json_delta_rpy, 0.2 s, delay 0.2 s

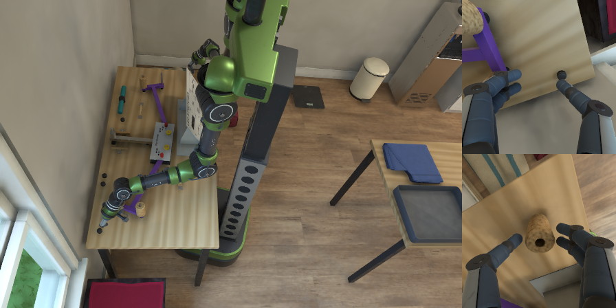R 319 -640 871, -3 1 -100, -99 11 3, 51, tips 0 -34 145, 12 34 147, -12 34 147. L 440 435 893, 15 -11 -98, 36 93 -5, 53, tips 0 36 145, 12 -34 146, -12 -35 146. Base. Camera -8 1052 2446, 0 -59 -81, -97 -20 15

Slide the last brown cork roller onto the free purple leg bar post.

{"right": {"grip": 0.29, "thumb": {"thumb_x": 0.0, "thumb_y": 3.0, "thumb_z": 0.0}, "index": {"index_x": 0.0, "index_y": -2.8, "index_z": 0.0}, "middle": {"middle_x": 0.0, "middle_y": -2.8, "middle_z": 0.0}}, "left": {"grip": 0.43}}
